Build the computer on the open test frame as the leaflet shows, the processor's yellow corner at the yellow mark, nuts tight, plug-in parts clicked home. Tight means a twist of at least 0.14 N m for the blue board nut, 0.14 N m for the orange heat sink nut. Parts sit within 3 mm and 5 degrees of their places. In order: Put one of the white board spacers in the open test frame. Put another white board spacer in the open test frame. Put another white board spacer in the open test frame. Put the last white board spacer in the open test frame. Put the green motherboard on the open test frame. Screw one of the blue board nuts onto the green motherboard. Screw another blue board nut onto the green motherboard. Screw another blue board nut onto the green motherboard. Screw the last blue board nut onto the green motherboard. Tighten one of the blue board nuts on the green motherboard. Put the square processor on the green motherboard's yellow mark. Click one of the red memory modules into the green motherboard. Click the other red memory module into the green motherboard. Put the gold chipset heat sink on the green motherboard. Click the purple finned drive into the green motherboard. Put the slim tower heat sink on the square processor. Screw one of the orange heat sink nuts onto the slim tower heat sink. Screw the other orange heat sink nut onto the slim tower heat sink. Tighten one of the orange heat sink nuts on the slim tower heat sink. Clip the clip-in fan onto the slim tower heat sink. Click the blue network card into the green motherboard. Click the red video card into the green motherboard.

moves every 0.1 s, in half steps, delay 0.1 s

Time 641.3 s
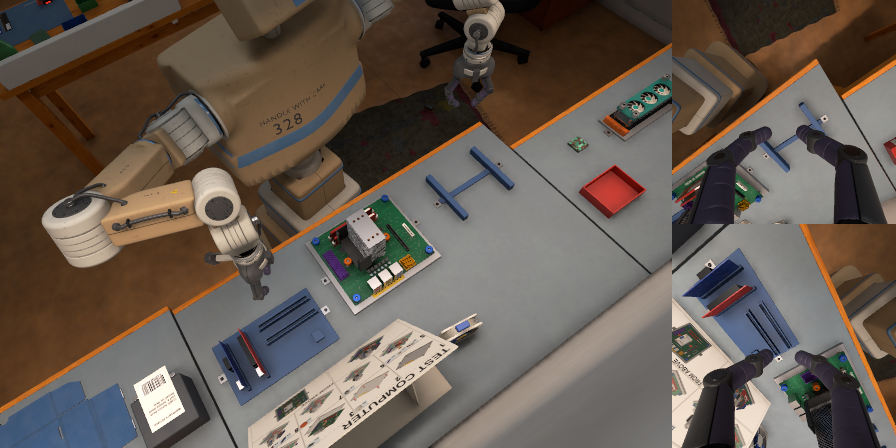C562 R441718335500600500502500600024t500479646i500520647e390641329 L560718450501600500600499498028t500523646i500478647e569641503

hold
hold
hold
R497498500 L487502485497502500500e498492490
L477508472494504500500e495484479
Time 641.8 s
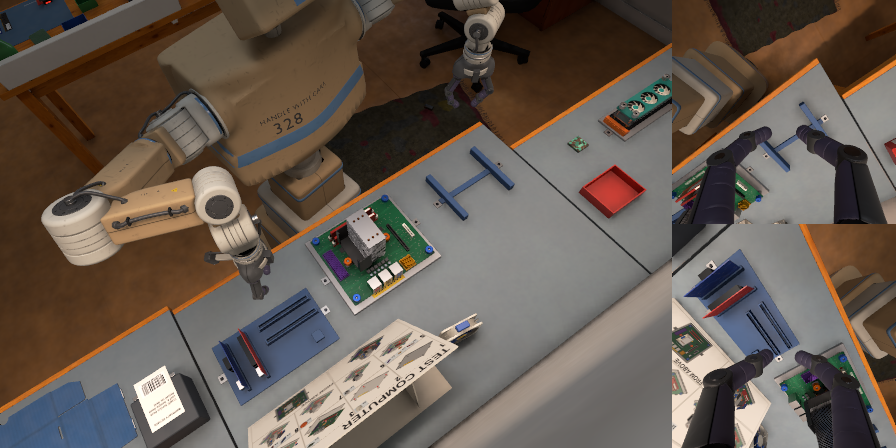C562 R441718335500600500502500600024t500479646i500520647e389641329 L560718451501600500600499498028t500523646i500478647e569641502

L461516451492510500500e493476458
R499498501 L448524430487514502500e496484438
L437530415484514502500e500496422
L432532410483516503500e501512415
L432530410483516503500e500522414
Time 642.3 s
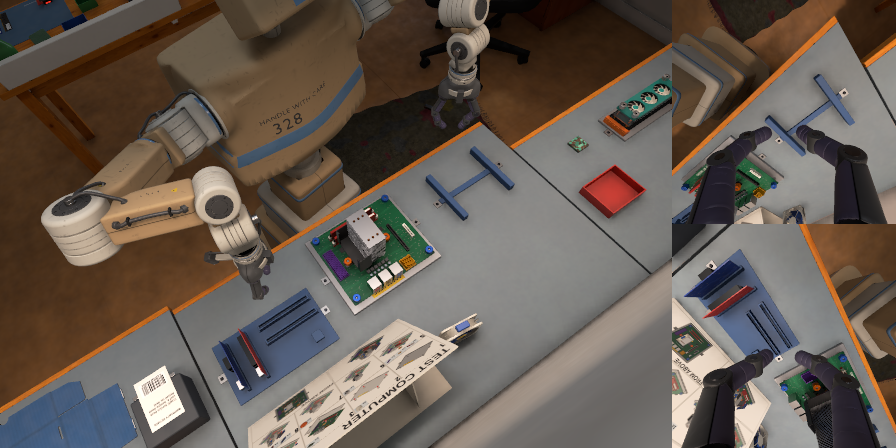C562 R441718335500600500502500600024t500479646i500520647e389640329 L550723435500600492599499489028t500523646i500478647e567636489

L430530408482516505500e494524414
L431532407482516505500
L431532407482516505500
L431532407482516505500
L431532407482518505500
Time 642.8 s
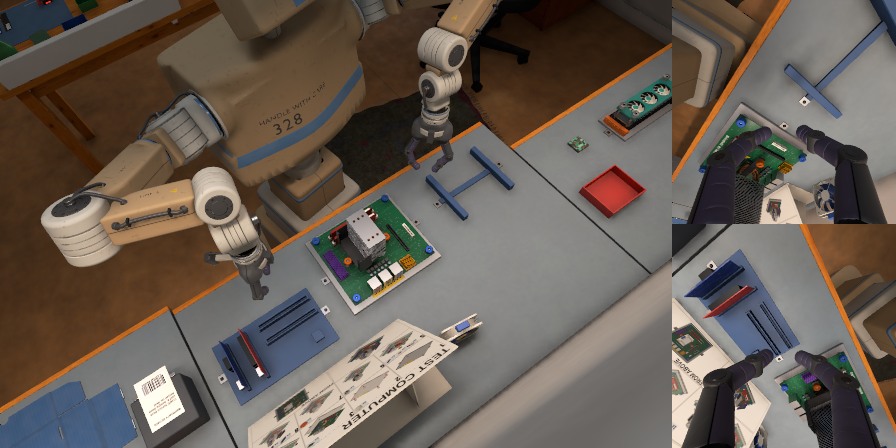C562 R441718335500600500502500600024t500479646i500520647e389641329 L532732411495598479597500475028t500523646i500478647e565642466

L433532408483516506500
L434532409483516506500e469542431
L437530415483516506500e468542438
L443528421483514506500e468542447
L458520440487510505500
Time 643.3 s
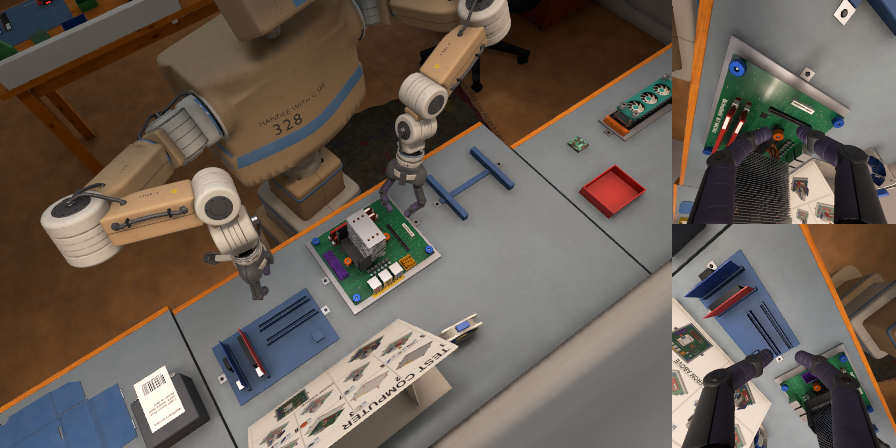C562 R441718335500600500502500600024t500479646i500520647e389640329 L514741386486593467592500461028t500523646i500478647e557653446

L471512461492506503500
L484504482
L496500496497502500500
hold
hold
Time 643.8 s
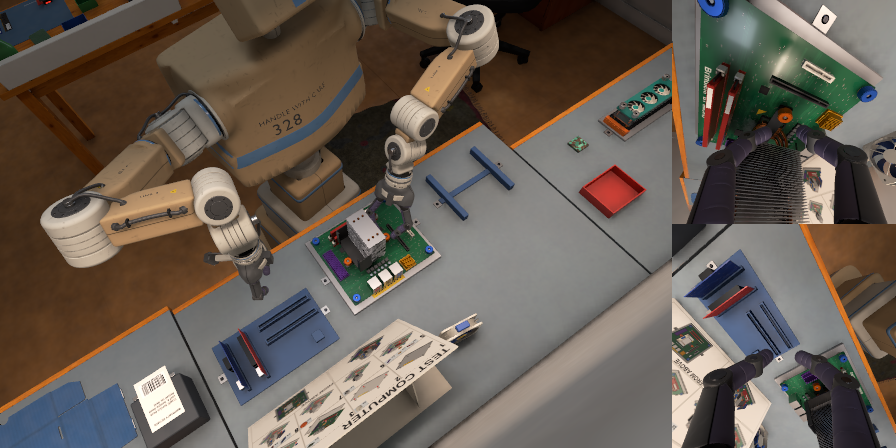C562 R441718335500600500502500600024t500479646i500520647e389640329 L507745376482591463590500456028t500523646i500478647e552658440

hold
L500500503
L500506503499500501500
L500514503
L503518503
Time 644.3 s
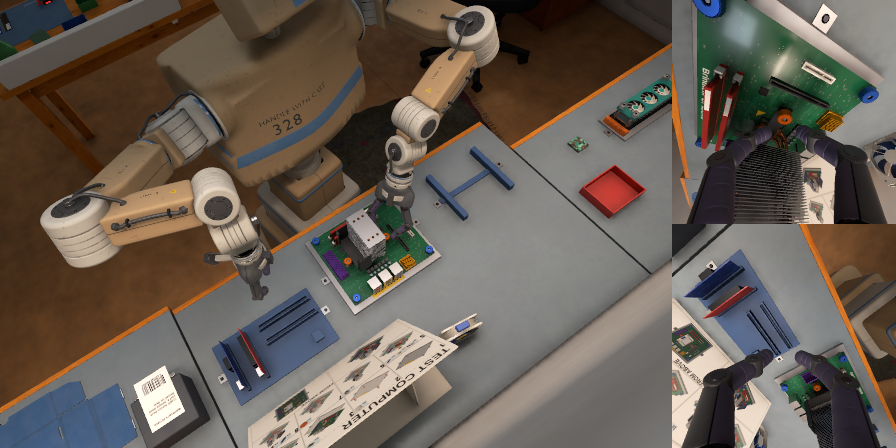C562 R441718335500600500502500600024t500479646i500520647e389641329 L507746376481591462590500456028t500523646i500478647e553658440

L503518503
L500518503
L499512504
L500506503
L500502503
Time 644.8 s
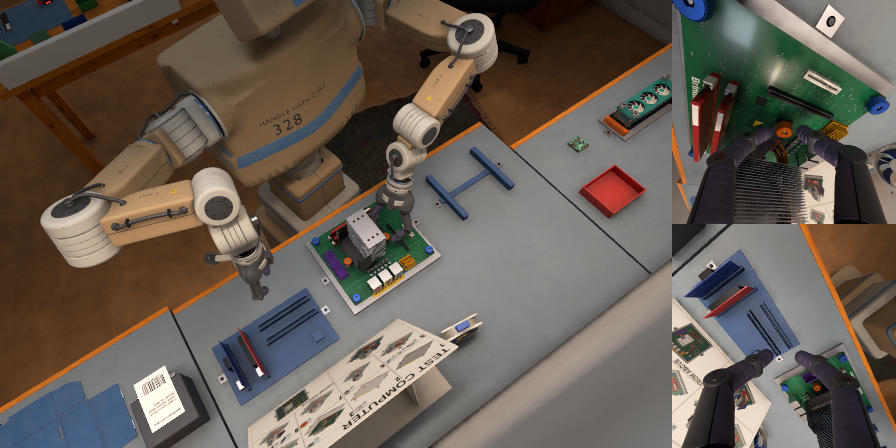C562 R441718335500600500502500600024t500479646i500520647e389641329 L508751376481591462590500455028t500523646i500478647e553662440

hold
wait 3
Lt500495500i500505500
hold
Li500505500
Lt500496500i500505500
